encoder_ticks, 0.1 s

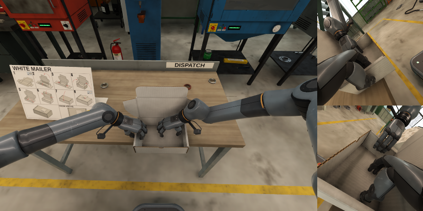R joints 75 50 -118 88 -21 21 81, 477 -57 818, 1 1 -100, 2 100 1, 65, tips 17 5 123, 27 85 125, 6 88 124, -16 88 121. L joints 32 60 -57 112 92 -46 -52, 448 105 844, 2 -10 -99, 1 100 -10, 14, tips 16 -33 122, 25 -64 124, 6 -65 124, -14 -64 120. Torso joints 715. Base. Head 0 50. Camera 121 -1 1466, 65 0 -76, 0 -100 0
2903,2618,704,3053,1813,2282,2975,65,17,5,123,27,85,125,6,88,124,-16,88,121,2408,2736,1404,3325,3089,1521,1461,14,16,-33,122,25,-64,124,6,-65,124,-14,-64,120,715,0,0,2048,2048,2617

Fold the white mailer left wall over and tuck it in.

2888,2606,707,3034,1815,2284,2964,64,17,7,124,27,87,125,6,88,124,-16,88,121,2432,2720,1366,3318,3015,1504,1529,0,20,-56,114,24,-48,119,6,-57,121,-14,-61,119,714,0,0,2048,2048,2617
